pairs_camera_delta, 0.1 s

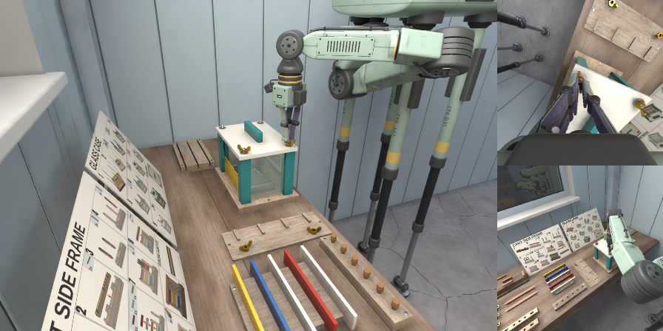R 113 -89 872, 2 89 45, -72 33 -62, 6. Base. Camera 1252, -1 -89 -45

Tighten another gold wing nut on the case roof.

position x=+2 y=-1 z=+1 rotation rx=+0.2 ry=+20.9 rz=+10.6 grip=-6
